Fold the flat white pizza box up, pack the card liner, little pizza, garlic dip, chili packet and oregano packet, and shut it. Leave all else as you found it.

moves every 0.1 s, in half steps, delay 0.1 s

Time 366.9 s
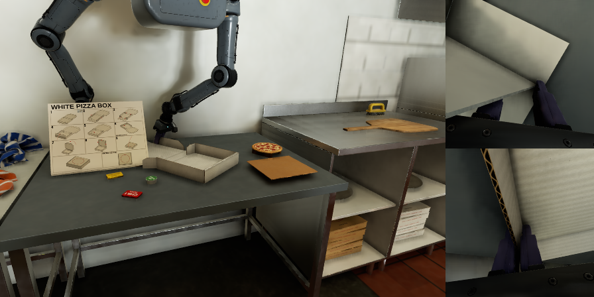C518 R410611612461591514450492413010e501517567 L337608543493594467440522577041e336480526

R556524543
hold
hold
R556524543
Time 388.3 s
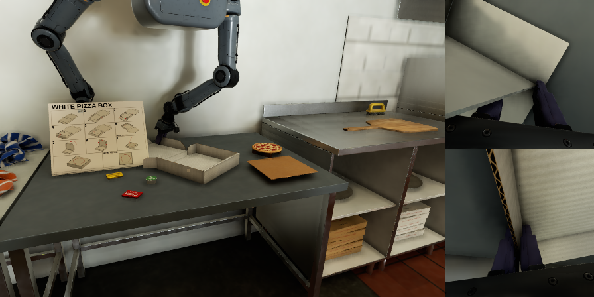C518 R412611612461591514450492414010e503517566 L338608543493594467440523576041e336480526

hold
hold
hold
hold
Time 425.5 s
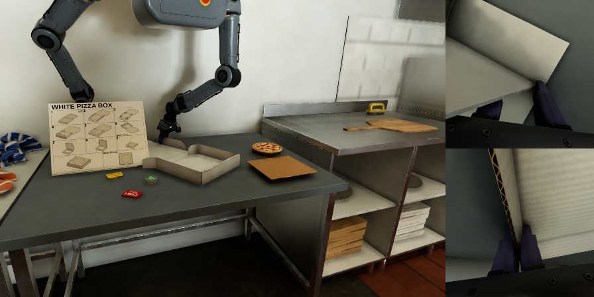C518 R415611612462591515448492415011e505517565 L337608543493594467440523576041e336480526

hold
R551524540 L460502453
hold
R553524541
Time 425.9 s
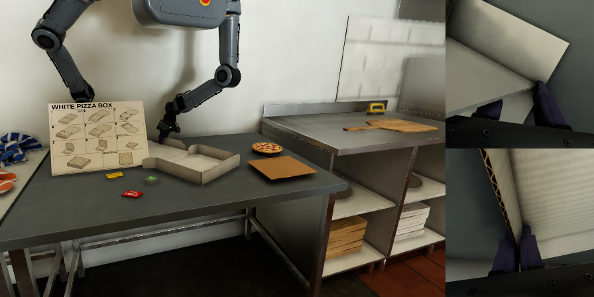C518 R415611612462591516445492417010e505517564 L337608543493594467440523576041e336481526

hold
R554524539
hold
R554524539
R554524539
R555524540
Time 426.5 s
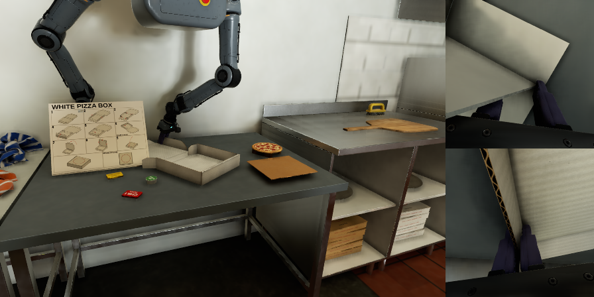C518 R416611612462591516445492417010e505517564 L338608543493594467440523577041e336481526

hold
hold
R554524539
hold
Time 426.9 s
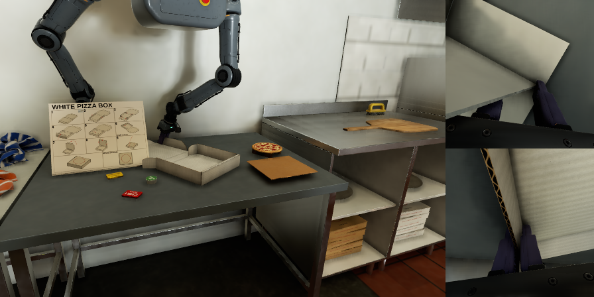C518 R416611612462591516445492417010e506517564 L338608543493594467440523577041e336481526

hold
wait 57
R553524541
hold
hold
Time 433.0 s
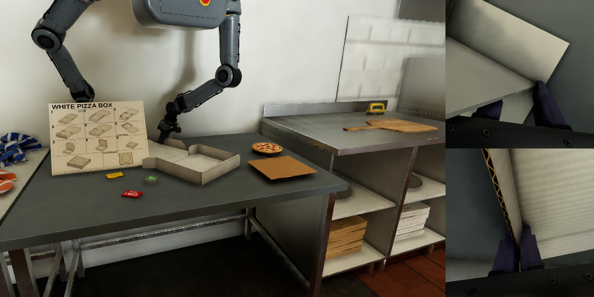C518 R416611612462591516445492417010e506517564 L338608543493594467440523576041e336481526

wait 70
R552524538 L461504451
hold
L463504452
R555524537
hold
hold
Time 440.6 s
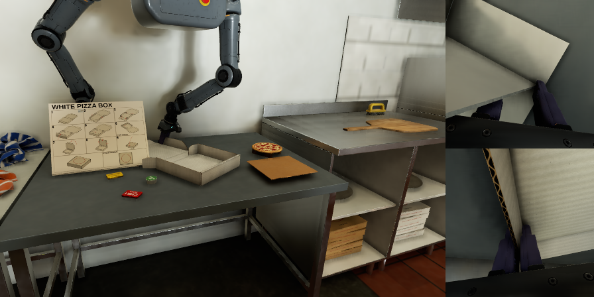C518 R417611612462591516445492417010e506517564 L338608543493594466439523576041e336481526

hold
R556524535
R557524536
hold
R557524536
R558524535
hold
R558524535
hold
R558524535
hold
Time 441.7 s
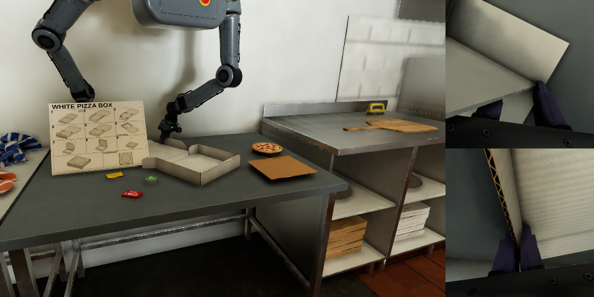C518 R417611612462591517445492417010e507517563 L338608543493594467440523577041e336481526

hold
hold
hold
hold
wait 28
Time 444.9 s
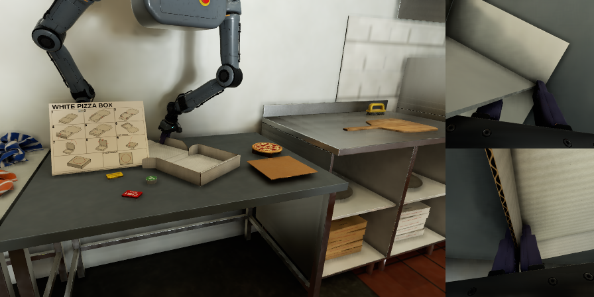C518 R418611612462591517445492417010e507517563 L338608543493594466440523577041e336481526

hold
hold
hold
hold
hold
hold
hold
hold
hold
hold
hold
hold
hold
hold
hold
hold
hold
hold
hold
hold
hold
hold
hold
R555524537
L461504449
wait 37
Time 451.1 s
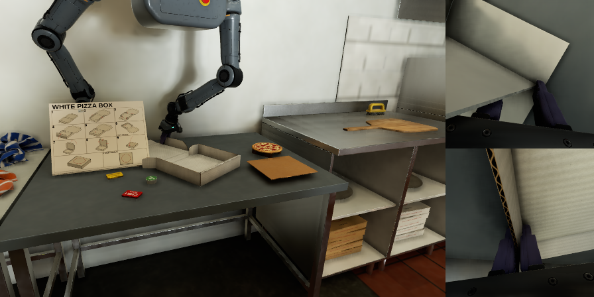C518 R418611612462591517445492417010e507517563 L338608543493594466439523576041e336481526

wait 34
R553524536509508485500
R553524536509510485500 L461504451
R555524537
R555524537512506484500 L463504452
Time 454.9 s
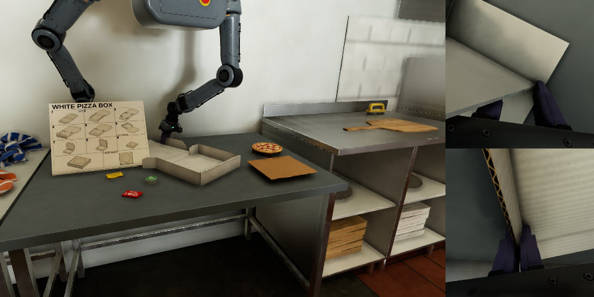C518 R418611612463591517443492418010e507517563 L338608543493594466439523576041e336481526

R556524535
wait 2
R557524536
hold
R558524535 L464504451
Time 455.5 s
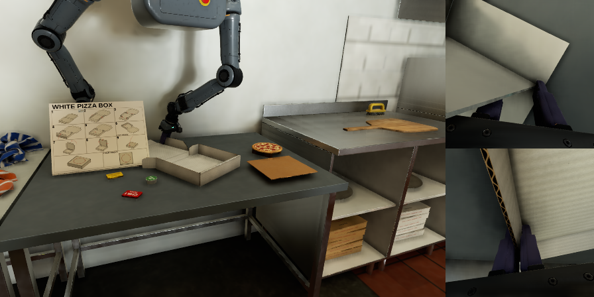C518 R418611612463591517443492419010e507517563 L338608543493594466440523576041e336481526

hold
R560524536
hold
R560524536
hold
R560524536
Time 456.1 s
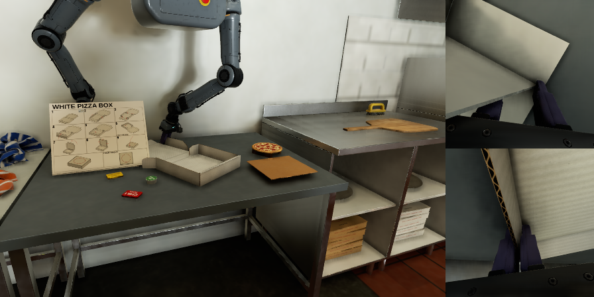C518 R419611612463591517443492419010e508517562 L338608543493594467440523577041e336481526

hold
hold
hold
hold
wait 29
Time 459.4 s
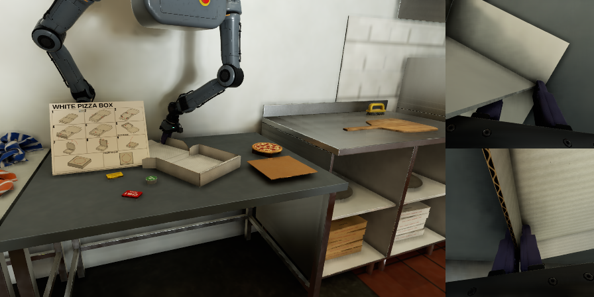C518 R419611612463591517442492419010e508517562 L338608543493594467440523577041e336481526

hold
hold
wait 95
R553524536510506483500
R553524536510508483500 L461504451
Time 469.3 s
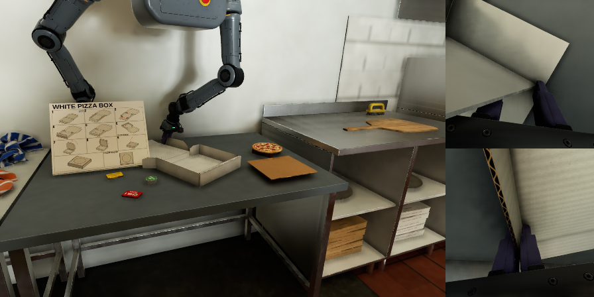C518 R420611612463591518442492419010e509517562 L338608543493594466439523576041e336481526

L463504452
R556524535
L465504454
hold
R558524535
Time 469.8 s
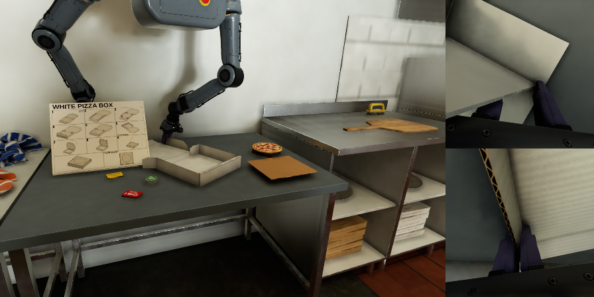C518 R420611612463591518441492420009e508516562 L338608543493594466439523576041e336481526

hold
hold
R558524535
R560524536
R561524534
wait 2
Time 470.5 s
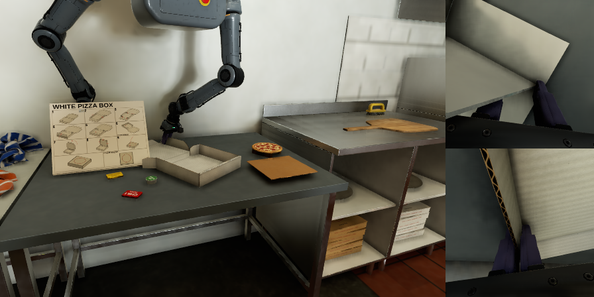C518 R421611612463591518441492420009e509516562 L338608543493594466440523577041e336481527

R560524536
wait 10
R558524535
hold
hold
hold
hold
hold
hold
hold
hold
hold
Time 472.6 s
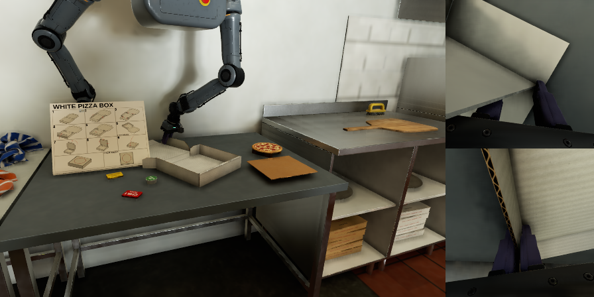C518 R421611612463591518441492420010e509516561 L339608543493594466440523577041e336481527

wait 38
R556524535
hold
R557524536
L460504450
hold
hold
hold
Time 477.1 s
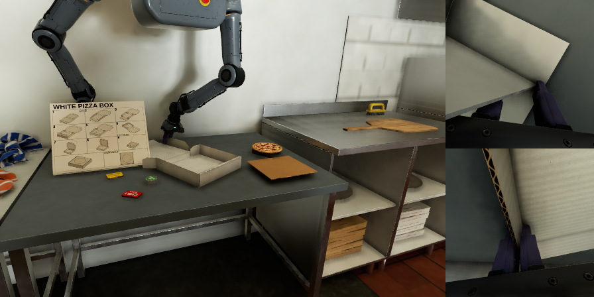C518 R421611612463591518441492420010e510516561 L339608543493594466440523577041e336481526

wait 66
L461504451
hold
R556524535 L463504452
hold
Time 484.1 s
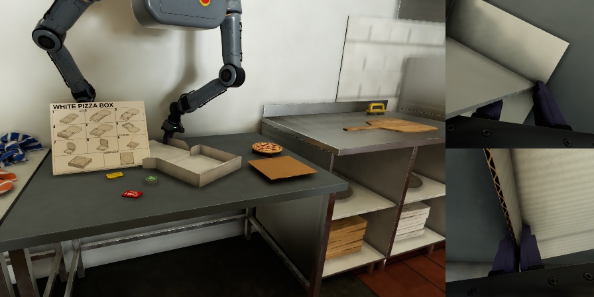C518 R422611612463591518441492420010e510516561 L339608543493594466440523576041e336481526

L465504454
R557524536
hold
R558524535
hold
R560524536
hold
R561524534
hold
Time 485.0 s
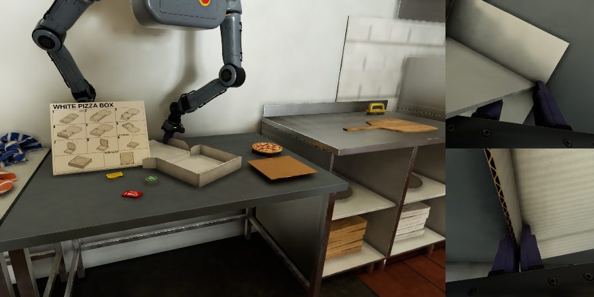C518 R422611612463591518441492420010e510516561 L339608543493594466440523576041e336481527

R561524534
hold
R560524536
hold
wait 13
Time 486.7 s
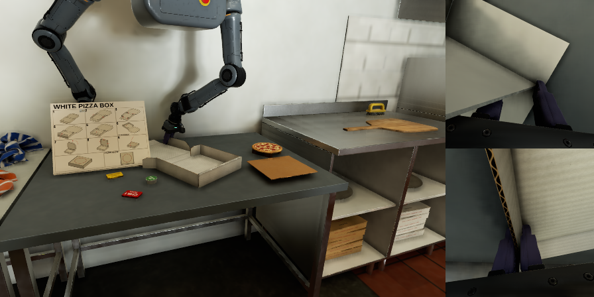C518 R423611612463591518441492420010e511516561 L339608543493594466440523577041e336481527

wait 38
R556524535
hold
hold
hold
hold
hold
L461504451
hold
hold
hold
R556524535
hold
hold
hold
hold
hold
hold
hold
hold
hold
hold
hold
hold
hold
hold
hold
hold
hold
hold
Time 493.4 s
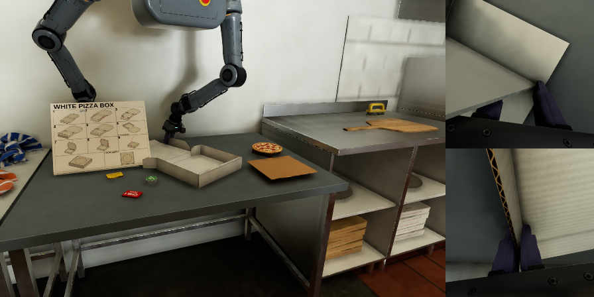C518 R423611612463591518441492420010e511516561 L339608543493594466440523576042e336481527

hold
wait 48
R553524536510508483500
R556524535510512483500 L462504454
hold
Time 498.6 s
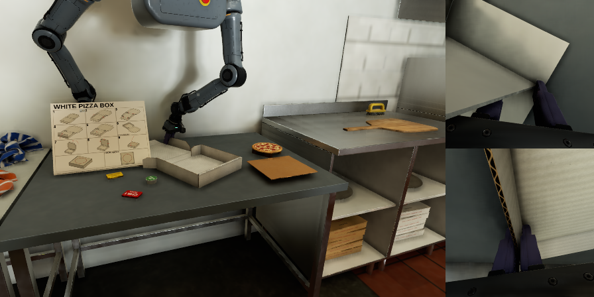C518 R424611612464591519439492421010e511516561 L339608543493594466440523576042e336481527

R556524535
R557524536 L465504453
hold
hold
R560524536
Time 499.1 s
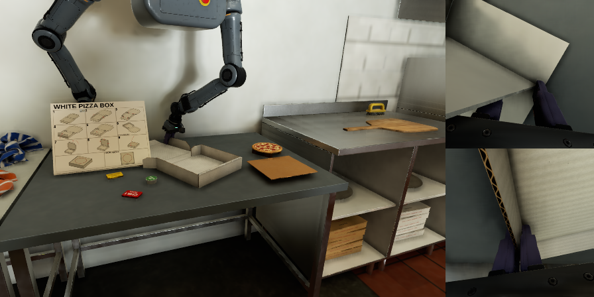C518 R424611612464591519438492422009e511516560 L339608543493594466440523576042e336481527

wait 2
R560524536 L465504454
hold
R562524537
hold
R562524537
hold
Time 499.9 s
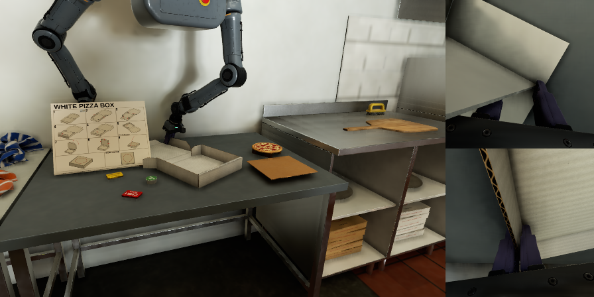C518 R424611612464591519438492422010e511516560 L340608543493594466440523576042e337481527

hold
hold
hold
hold
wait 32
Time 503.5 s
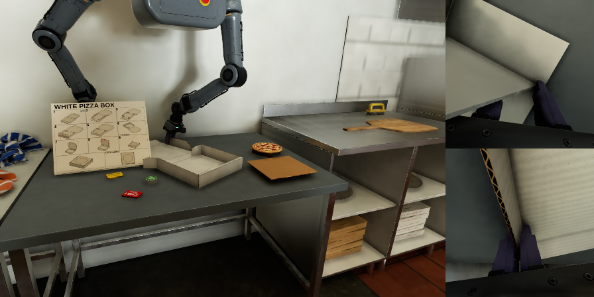C518 R425611612464591519438492422010e512516560 L340608543493594466440523576042e336481527

hold
R557524536
hold
hold
hold
hold
hold
hold
L460504453
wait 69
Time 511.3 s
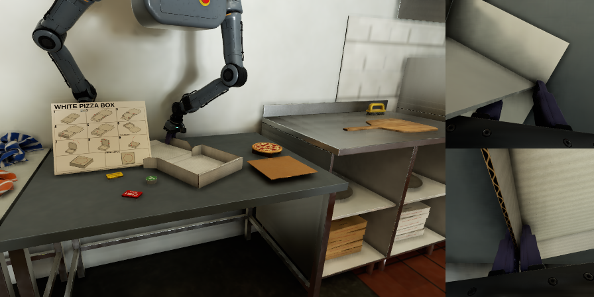C518 R425611612464591519438492422010e512516560 L340608543493594466439523576042e337481527

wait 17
R554526534 L461504456
hold
L463504457
R557526534
hold
hold
R558526532
hold
hold
R559526533
hold
hold
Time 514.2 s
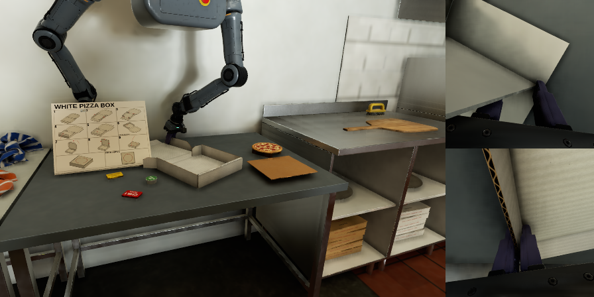C518 R426611612464591519438492422010e512516560 L340608544493594466440523576042e337481527

R561526531
hold
hold
L465504454
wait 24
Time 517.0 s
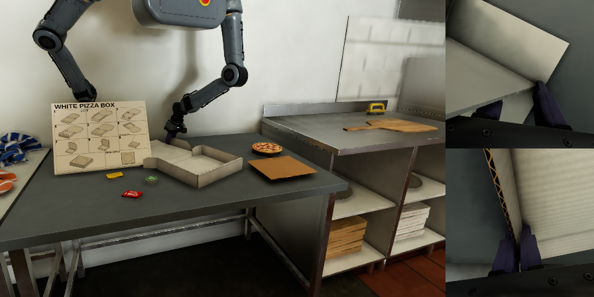C518 R426611612464591519438492422010e513516559 L340608544493594466440523576042e337481527

hold
hold
hold
hold
hold
hold
hold
hold
hold
hold
hold
hold
hold
hold
hold
hold
hold
hold
hold
hold
hold
hold
hold
hold
hold
hold
hold
hold
hold
hold
hold
hold
R555524533
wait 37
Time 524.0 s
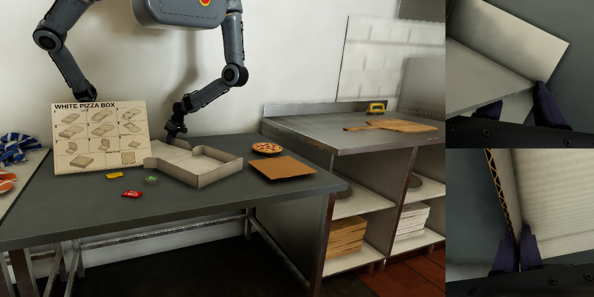C518 R427611612464591520438492422010e513515559 L340608543493594466440523576042e337481527

hold
hold
hold
hold
hold
hold
hold
hold
hold
hold
hold
hold
R552524533
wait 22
R552524533509506485500
R554524534509508485500
R555524533 L463504457
hold
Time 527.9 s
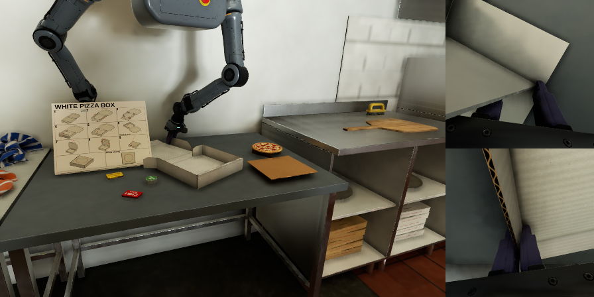C518 R427611612464591520437492423010e513515559 L340608543493594466439523576042e337481527

hold
R555524533
R557524534
hold
R558524532
hold
R559524533
L464504455
R559524533
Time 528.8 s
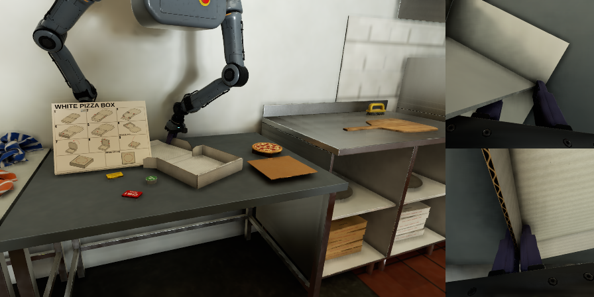C518 R427611612464591520437492423010e513515559 L340608544493594466440523576042e337481527

hold
R562524532
hold
hold
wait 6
